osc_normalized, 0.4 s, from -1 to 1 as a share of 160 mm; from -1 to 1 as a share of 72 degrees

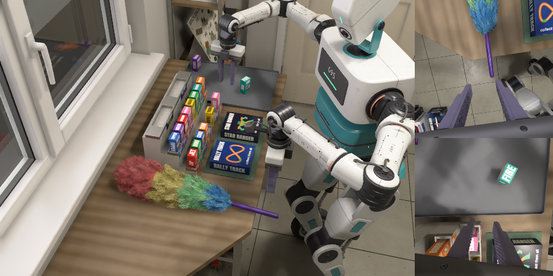R 381 -416 132, 0 -1 -100, -80 59 -1, 38. L 397 222 197, 0 0 -100, -45 -89 0, 50. Base. Camera 784 1121 1255, -15 -72 -67, -98 21 -1

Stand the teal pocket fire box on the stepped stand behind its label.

[-0.485, -0.334, -0.048, 0.001, 0.002, -0.187, 0.41, 0.000, 0.000, 0.000, 0.000, 0.000, 0.000, 0.21, 0.000, 0.000, 0.000]
